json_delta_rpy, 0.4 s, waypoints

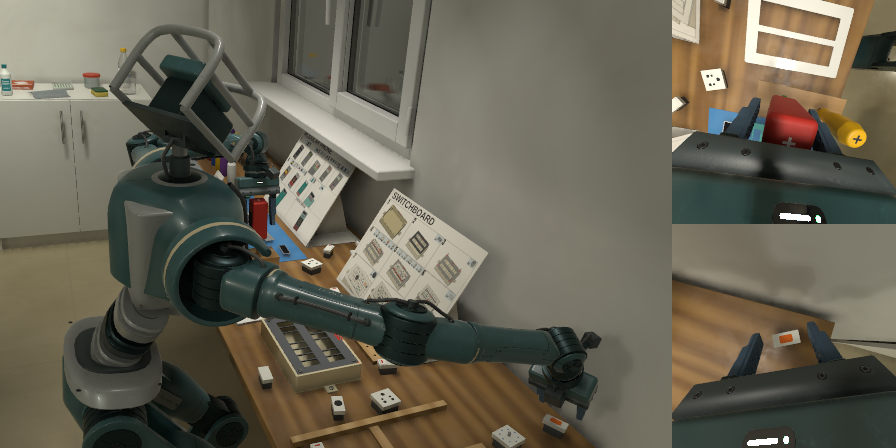R 667 -438 70, 47 24 -85, 46 -89 0, 62. L 305 341 166, 0 -26 -97, -100 1 -1, 64. Base. Camera -194 -1115 814, 41 83 -38, 91 -41 9

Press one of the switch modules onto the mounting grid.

{"left": {"position": {"x": -0.1, "y": 0.0, "z": 17.0}}, "base": {"forward": 0.1, "left": 0.0, "turn_left": 0.0}}
